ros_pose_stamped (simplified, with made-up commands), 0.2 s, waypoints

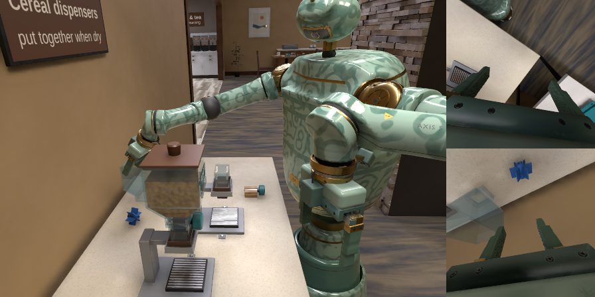R 657 -219 954, 46 -34 -82, 59 81 -1, 58. L 325 392 1038, 0 0 -100, 0 100 0, 110. Base. Camera 610 744 1375, -26 -89 -37, -96 29 -3
right_pose: {position: {x: 0.6572, y: -0.2194, z: 0.9536}, orientation: {x: 0.295, y: 0.908, z: -0.094, w: 0.282}}
right_gripper: {position: 0.0583}
left_pose: {position: {x: 0.3253, y: 0.3916, z: 1.0378}, orientation: {x: 0.000, y: -1.000, z: 0.000, w: 0.002}}
left_gripper: {position: 0.1100}
base: {forward: 0.0000, left: 0.0000, turn_left: 0.000}

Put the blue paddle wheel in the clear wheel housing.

right_pose: {position: {x: 0.6569, y: -0.2206, z: 0.9534}, orientation: {x: 0.295, y: 0.908, z: -0.094, w: 0.283}}
left_pose: {position: {x: 0.3243, y: 0.3905, z: 1.0385}, orientation: {x: 0.000, y: -1.000, z: 0.000, w: 0.000}}
base: {forward: 0.0138, left: 0.0107, turn_left: 0.000}
